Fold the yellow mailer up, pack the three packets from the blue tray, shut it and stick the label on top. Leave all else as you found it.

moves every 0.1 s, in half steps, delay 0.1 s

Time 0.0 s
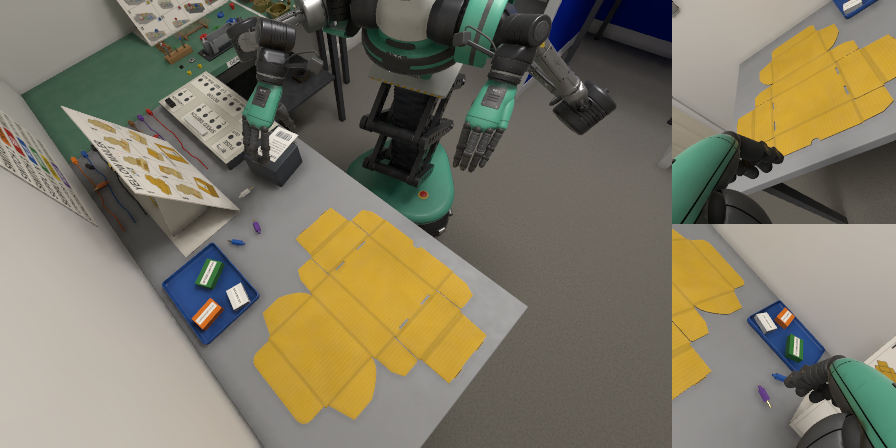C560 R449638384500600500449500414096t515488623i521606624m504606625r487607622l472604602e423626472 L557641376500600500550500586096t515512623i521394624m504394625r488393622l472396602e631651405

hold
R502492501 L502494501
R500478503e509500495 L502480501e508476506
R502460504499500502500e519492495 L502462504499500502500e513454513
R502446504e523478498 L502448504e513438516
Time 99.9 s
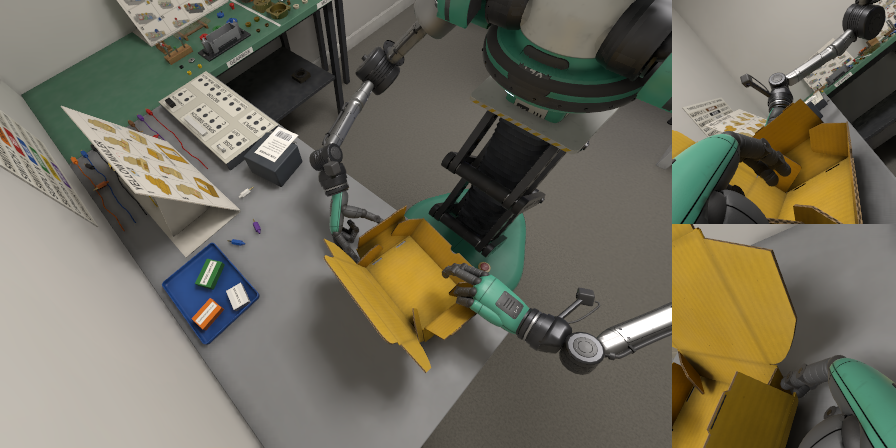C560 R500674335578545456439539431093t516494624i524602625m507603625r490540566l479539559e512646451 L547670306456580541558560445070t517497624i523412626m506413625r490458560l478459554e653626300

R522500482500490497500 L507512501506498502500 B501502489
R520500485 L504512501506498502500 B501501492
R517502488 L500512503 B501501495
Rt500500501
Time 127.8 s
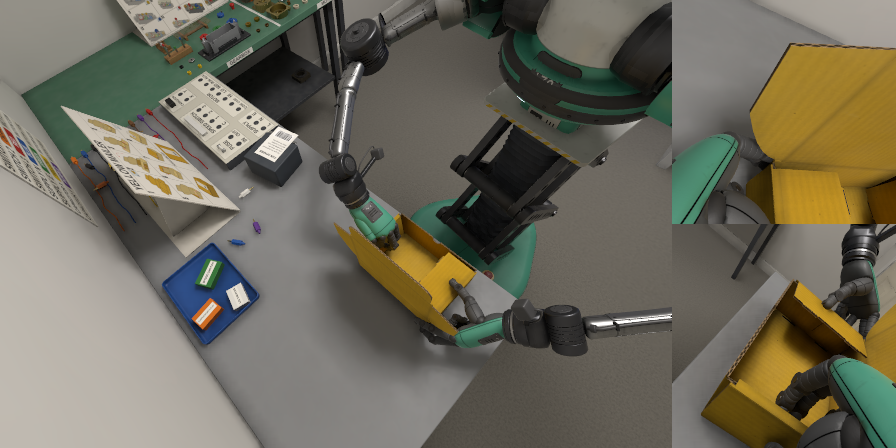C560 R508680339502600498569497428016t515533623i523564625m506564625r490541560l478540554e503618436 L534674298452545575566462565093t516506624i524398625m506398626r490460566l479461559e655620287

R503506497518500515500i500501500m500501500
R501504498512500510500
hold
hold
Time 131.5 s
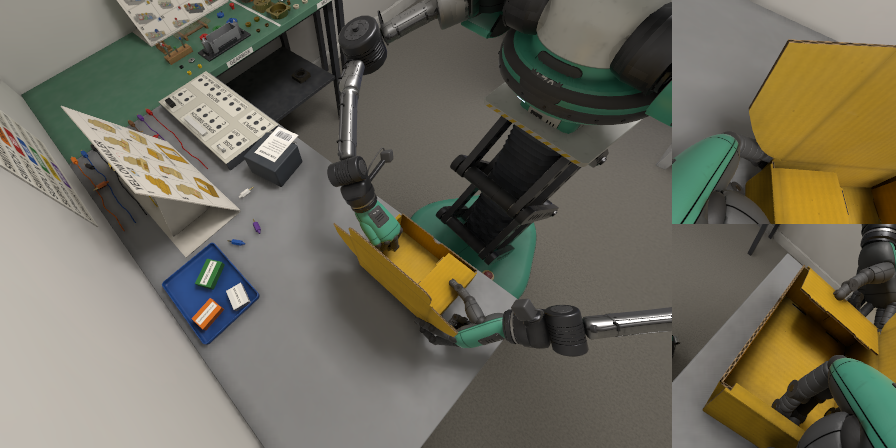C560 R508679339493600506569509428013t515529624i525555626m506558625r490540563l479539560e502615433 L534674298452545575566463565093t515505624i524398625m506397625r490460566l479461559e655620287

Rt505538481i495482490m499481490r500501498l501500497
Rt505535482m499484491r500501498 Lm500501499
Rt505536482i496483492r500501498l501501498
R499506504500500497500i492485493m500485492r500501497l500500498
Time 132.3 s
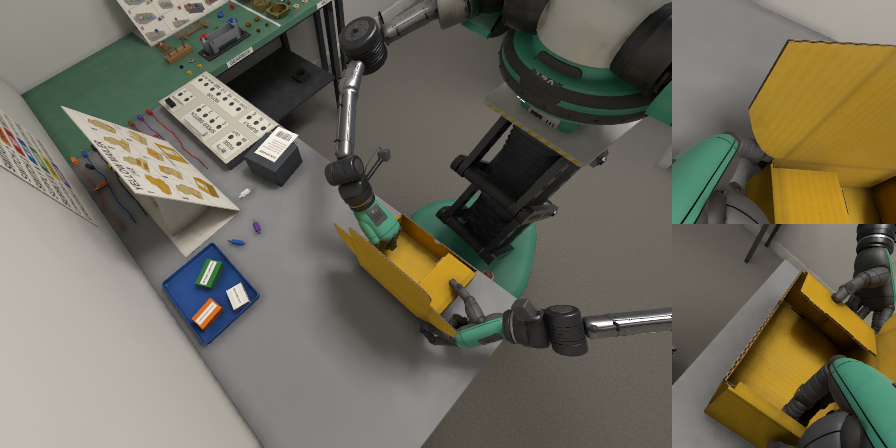C560 R508680339498600502569503428003t514535623i518553625m504553624r490542558l479540554e502616435 L534674298452545575566463565093t515505624i524398625m506397625r490460566l479461559e655620287

R497504503490502490500t504535482i496483491m501484490l500501498
R500504503495500496500
hold
Rt505534483i501481491m500483490l500501499
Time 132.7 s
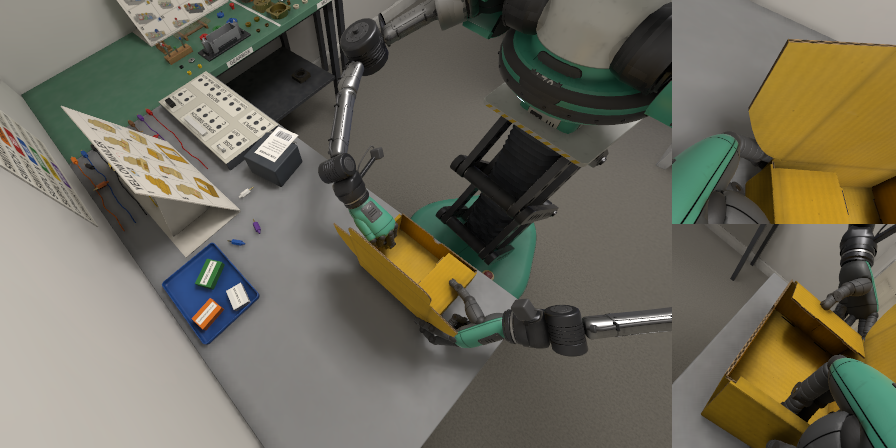C560 R508680340505600495569493428003t514536623i517554624m505554625r490543556l478541552e503619437 L534674298452545575566463565093t515505624i524398625m506397625r490460566l479461559e655620287

Rt503526489i502482492m501487493
R500504497506500505500t501509497i501495498m500495498
R501506498514500511500t499500500i496500500m498500500l500499501
R504506498517500514500t497499500i494502500m497501500
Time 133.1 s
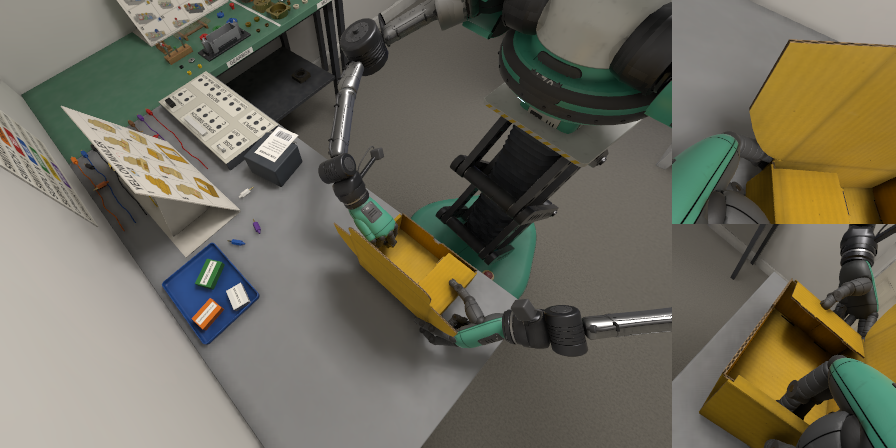C560 R508680339502600498569497428004t516535623i522554625m507554625r490543556l478542551e503617435 L534674298452545575566462565093t515506624i524398625m506397625r490460566l479461559e655620287

R501506498514500514500t498499500i496502500m499502500
R500506497508500509500t499499500i498502500m499503500
Rt500498500i499503500m499505500r500499501l501500501 Lt496498500
hold
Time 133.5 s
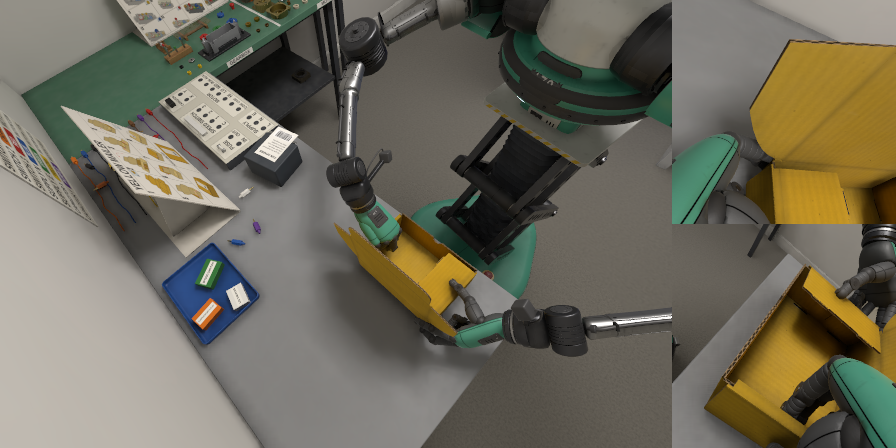C560 R508681339494600506569509428010t514532624i517557625m505557625r490543556l478541552e502616433 L534674298452545575566462565093t515506624i524398625m506397625r490460566l479461559e655620287

Rt501499501i504501500m502498501r500497510l501498507
Rt501499501i507497501
Ri506497500m502496500
Ri503495500m500494499
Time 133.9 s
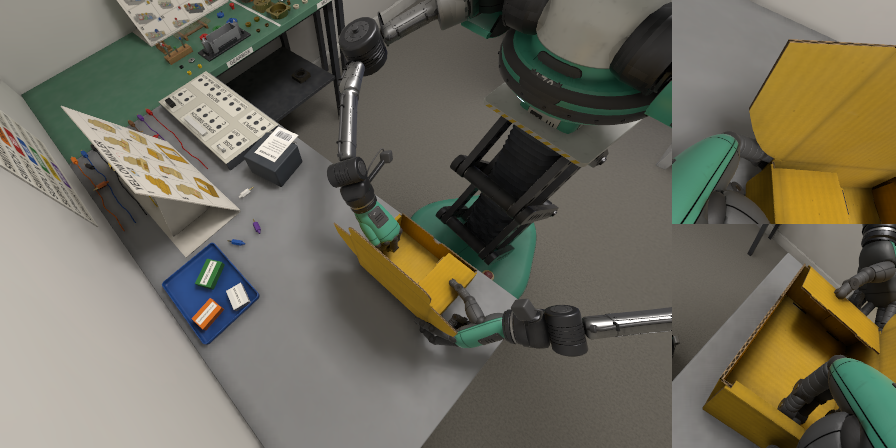C560 R508680339494600506569508428011t514531624i522558626m506557626r490540562l478539558e502616433 L534674298452545575566463565093t515506624i524398625m506397625r490460566l479461559e655620287

Ri500494500m500494500
Rt502516495i498492497m499493496r500500502l501501499
Rt504530488i497486493m499487492r500501499l501501498
Rt505539480i496482489m498483488r500500497l501500497
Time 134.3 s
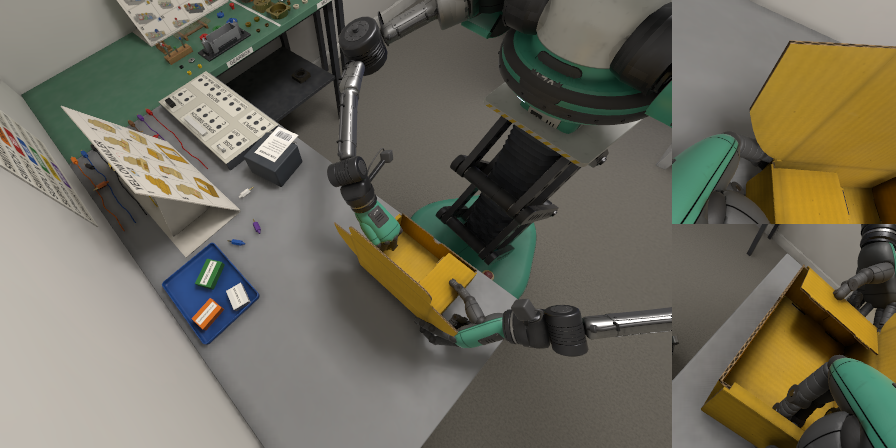C560 R508680339494600505569508428007t515532624i524553626m506553626r490540563l479539559e502616433 L534674298452545575566462565093t515506624i524398625m506397625r490460566l479461559e655620287

Rt505537481r500501498l501500497
Rt505538481i496482491r500501497
Rt505537481r500501497l500500498
R497502503495500493500m498483490l500500498
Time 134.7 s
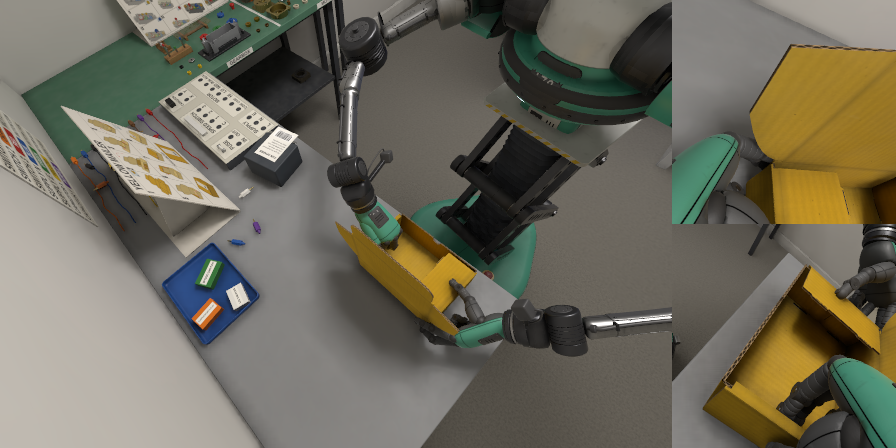C560 R508680339494600506569509428003t514535623i521553625m507553624r490542560l479539555e502616433 L534674298452545575566462565093t515506624i524398625m506397625r490460566l479461559e655620287

R497502503489500488500r499501497l500500498
R496502505484500484500
R496500505484502484500t505536482l500501498
hold
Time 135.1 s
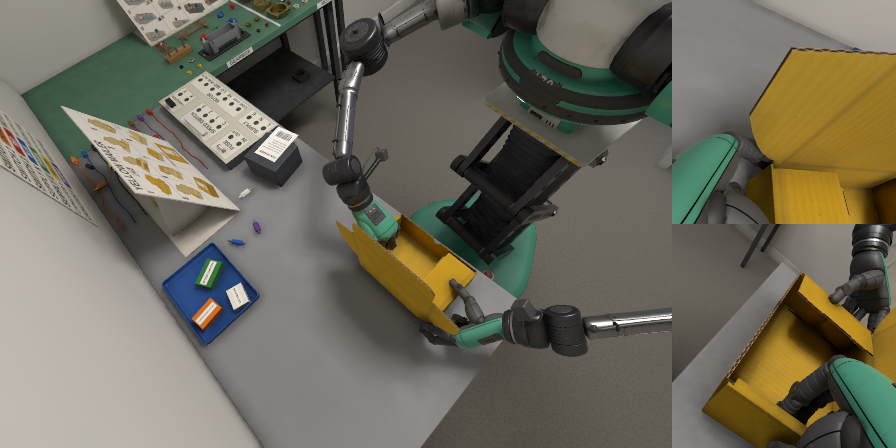C560 R508680339502600498569497428003t514536623i522554625m505554625r490543557l479539553e503619437 L534674298452545575566462565093t515506624i524398625m506397625r490460566l479461559e655620287

hold
R500502500498500499500
Rm500481488l500501499
hold
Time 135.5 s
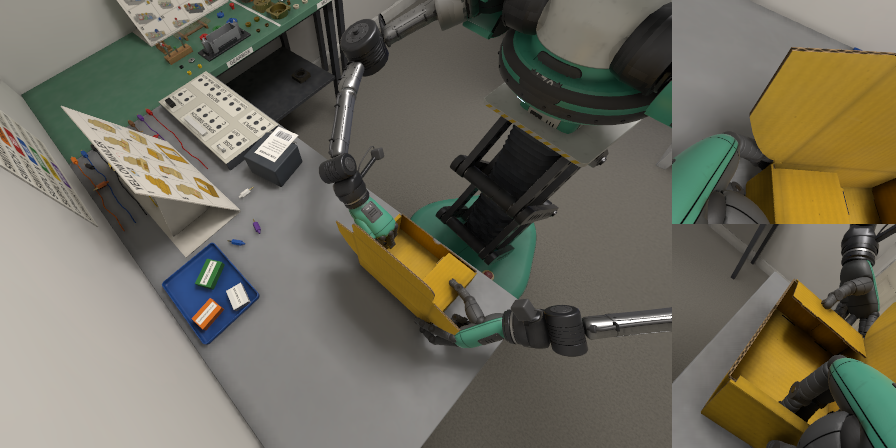C560 R508680339504600495569493428003t514536623i522554625m505554625r490543556l478540552e503619437 L534674298452545575566462565093t515506624i524398625m506397625r490460566l479461559e655620287

R500502500503500500500t505532484i497482491m500483490
R501504498506500505500t504528488i498484493m500486492
R503506497512500510500t503525490i497487495m500487493
R504508498515500513500t501523491i495490496
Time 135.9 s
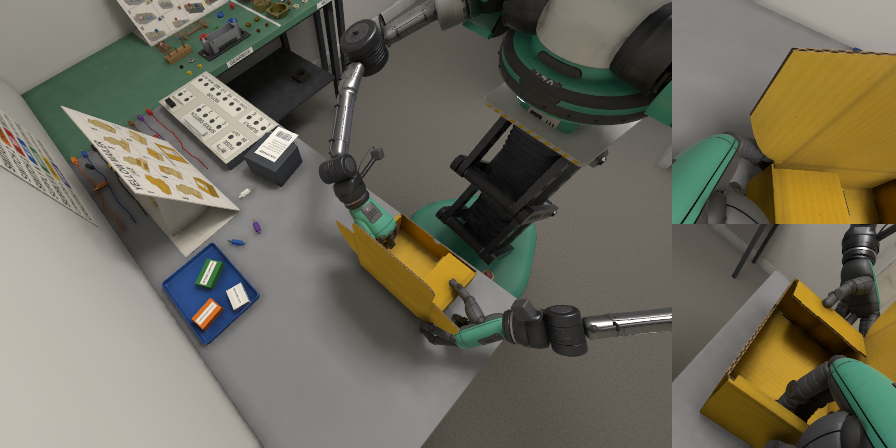C560 R508680339502600498569497427003t515535623i525554625m506554625r490543556l478541551e503618436 L534674298452545575566462565093t515506624i524398625m506397625r490460566l479461559e655620287

R503512497515500513500t501521492i497488495m499488494e496482476
R501514498516500516500i498489495m499489494
R501516498514500514500t501520493i498490496m499490495
R500516500511500509500i498491496m499491495
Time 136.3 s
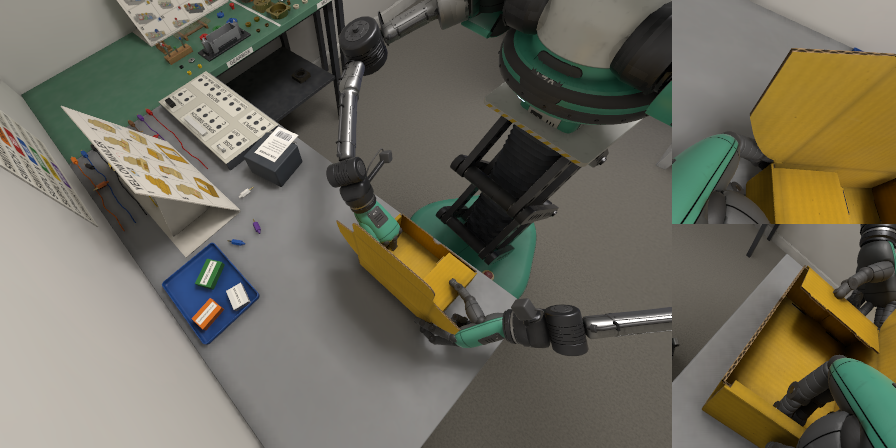C560 R508680339491599508568512428004t515534624i524553625m507553624r490543556l478541551e502614431 L534674298452545575566463565093t516505624i524398625m506397625r490460566l479461559e655620287

Ri498492497
Rm499492497
Ri498493497m500493497
R497514503500500497500t501519493
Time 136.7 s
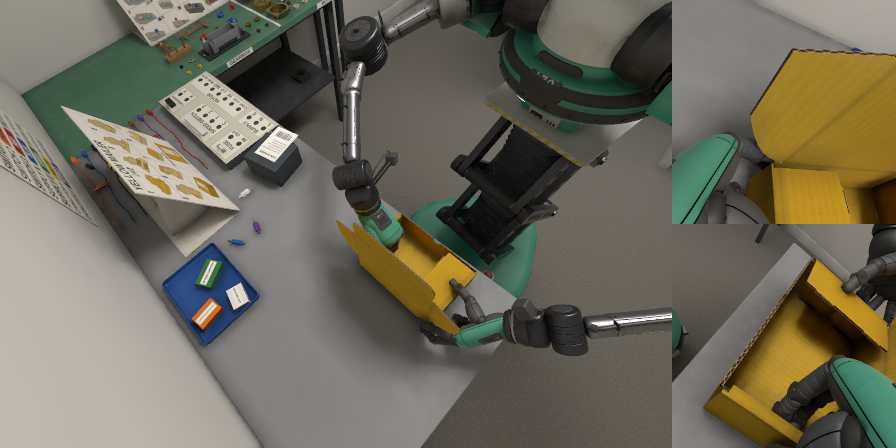C560 R508680339489599511568516428004t514534624i523553625m506553624r490543556l478541551e502614430 L534674298452545575566463565093t516505624i524398625m506397625r490460566l479461559e655620287

R496514505492498491500t501517494i499494497m500494497
R495514506483498483500t501516495i499495498m500495498
R495516506478500479500t501515495
R495516506483500480500
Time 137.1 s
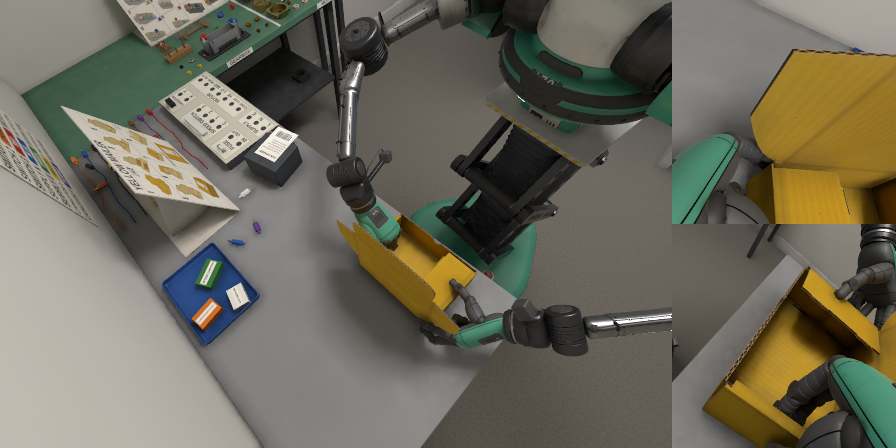C560 R508680339499600501569501427005t514534624i524553625m507553624r490543556l478541551e503617435 L534674298452545575566463565093t516505624i524398625m506397625r490460566l479461559e655620287

R497516503498500496500t500514496m499495499
R501518498515500513500
R503520497525500520500t500513496i499495498m499495498
R503518497525500520500
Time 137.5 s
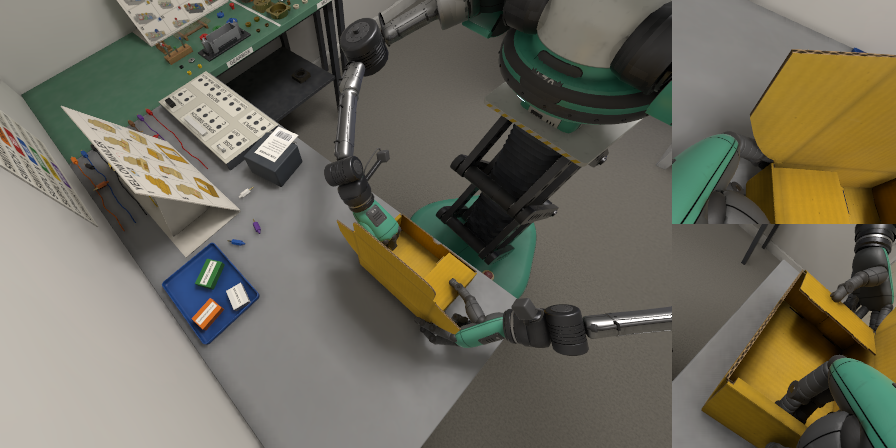C560 R508681339494600506569509428005t514534624i523553625m506553625r490543556l478541551e503616432 L534674298452545575566463565093t516505624i524398625m506397625r490460566l479461559e655620287

R500514500511500509500
R497510503495500496500t501514496i499496499m500497499
R495508506487500487500e499510523
R495506506486500486500 Lt495498500
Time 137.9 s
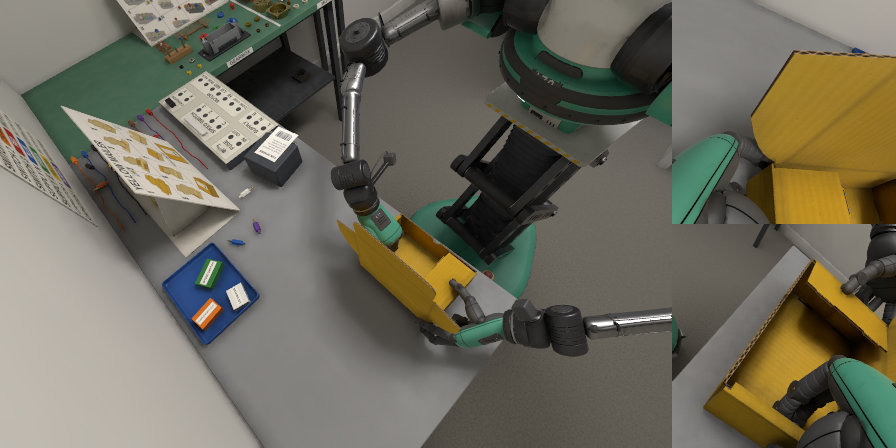C560 R508681339493600506569509428005t514533624i523553625m506553625r490543556l478541551e502616432 L534674298452545575566462565093t516506624i524398625m506397625r490460566l479461559e655620287

R496508505490500490500
Rm500495498
R499508502
hold
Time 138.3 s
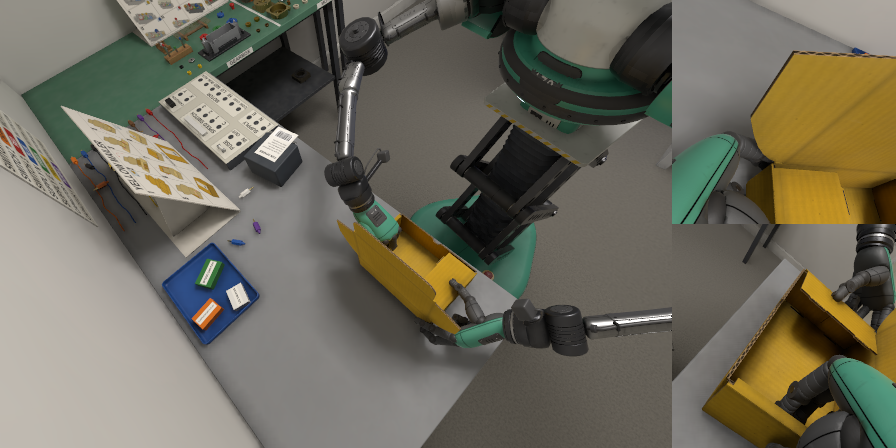C560 R508681339497600502569504428005t514533624i523554625m506553625r490543556l478541551e502617434 L534674298452545575566463565093t515506624i524398625m506397625r490460566l479461559e655620287

L502504494
L514500477498498499500
L526496459497496497500
L534492450497494497500
L535492448496496499500t496497500
